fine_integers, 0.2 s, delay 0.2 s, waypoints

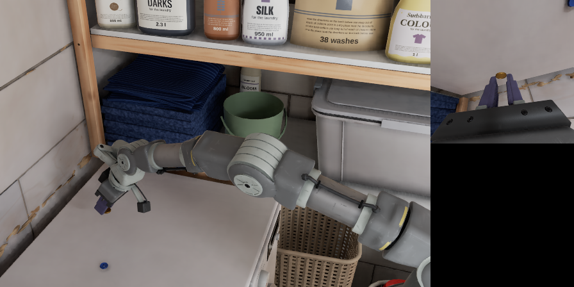R 464 -665 54, 31 -45 -84, 83 55 0, 22. Camera 658 359 872, -38 -76 -53, -89 45 0
46444,-66478,5379,12333,22957,-3616,2188

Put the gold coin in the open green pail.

44633,-66593,7178,12216,23093,-3675,1993
